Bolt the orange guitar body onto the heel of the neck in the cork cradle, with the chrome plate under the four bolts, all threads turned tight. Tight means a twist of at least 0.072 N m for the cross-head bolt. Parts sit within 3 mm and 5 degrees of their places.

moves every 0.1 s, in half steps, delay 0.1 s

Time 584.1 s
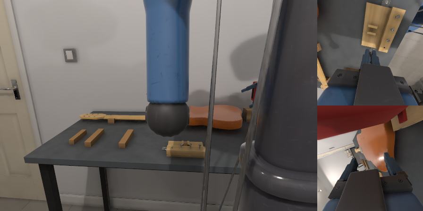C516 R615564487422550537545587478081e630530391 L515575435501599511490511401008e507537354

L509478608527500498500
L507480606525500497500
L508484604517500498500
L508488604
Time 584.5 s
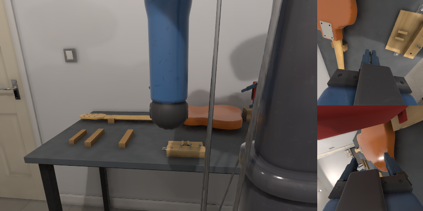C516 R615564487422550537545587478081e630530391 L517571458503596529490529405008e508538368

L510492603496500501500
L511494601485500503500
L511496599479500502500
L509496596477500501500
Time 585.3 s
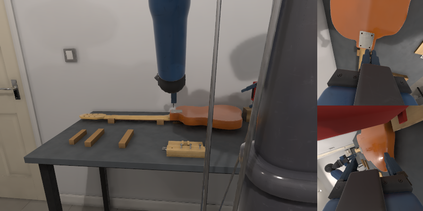C516 R615564487422550537545587478081e630530391 L522569501500600505489505401008e514520421

L499510533492500500500
L497510516496500499500
L497508505
hold
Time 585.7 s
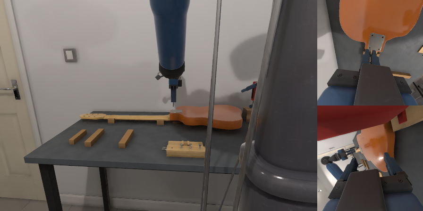C516 R615564487422550537545587478081e630530391 L522571507500600499489499401008e514514428

L500502500
hold
R500500500
hold
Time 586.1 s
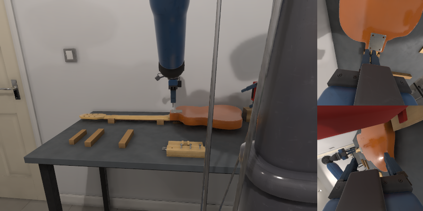C516 R615564487422550537545587478081e630530391 L522572508500600500489500401008e514514428

hold
hold
L500498498
hold
L500498498
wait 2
L498502498
L498506498
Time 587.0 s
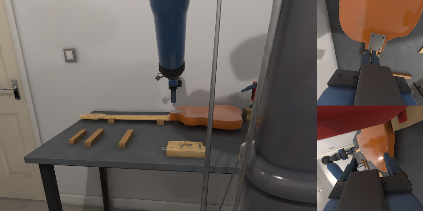C516 R615564487422550537545587478081e630530391 L522572507500600500489500401008e514515428

L496510499
L496514499
L496516499
L498514500
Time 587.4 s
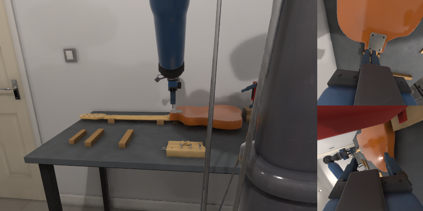C516 R615564487422550537545587478081e630530391 L521575507500600500489500401008e514515427

L498512500
L500510500
L500506498
L500504498
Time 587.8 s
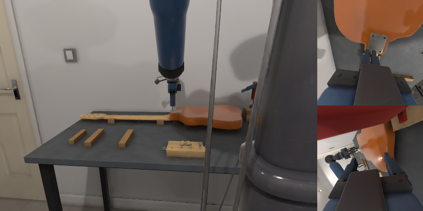C516 R615564487422550537545587478081e630530391 L521577507500600500489500401008e513515427

hold
hold
L500498498500500502500
hold
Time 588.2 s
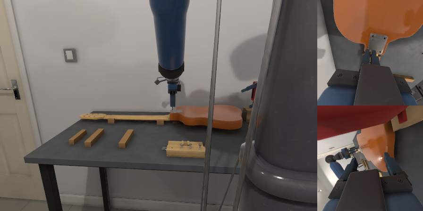C516 R615564487422550537545587478081e630530391 L521577507500600500489500401008e514515427

hold
hold
L498504500
L498508500
L500514498
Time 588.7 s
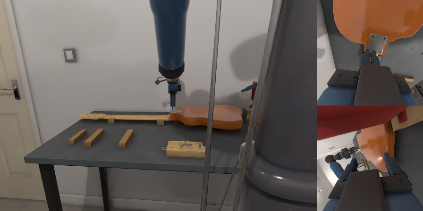C516 R615564487422550537545587478081e630530391 L521578507499600500489500401008e514515428

L500518498
L500520498
L500518500
L500512500
